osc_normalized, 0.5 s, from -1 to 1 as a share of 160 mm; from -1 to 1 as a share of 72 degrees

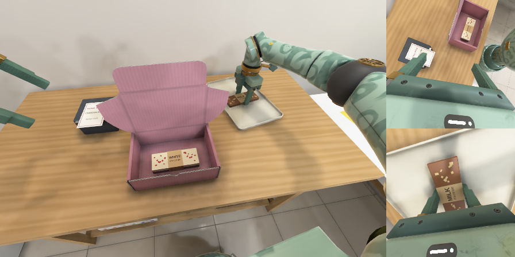R 641 -379 17, -1 0 -100, -100 -7 1, 54. L 527 211 248, 1 -57 -82, -100 -1 -1, 110. Base. Camera 193 -22 465, 60 -19 -78, -30 -96 0

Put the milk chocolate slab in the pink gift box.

[-0.110, 0.042, 0.299, 0.000, 0.000, -0.007, 0.12, 0.000, 0.000, 0.000, 0.000, 0.000, 0.000, -1.00, 0.000, 0.000, 0.000]
